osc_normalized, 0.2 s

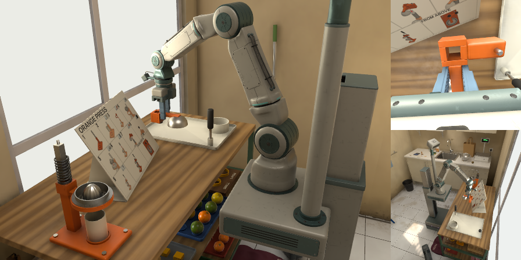R 524 -129 201, 1 1 -100, -3 -100 -1, 22. Base. Camera -108 1010 702, 37 -84 -40, -92 -40 -1

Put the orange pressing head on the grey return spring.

[-0.002, 0.271, 0.124, 0.000, 0.000, 0.000, 0.84, 0.000, 0.000, 0.000]
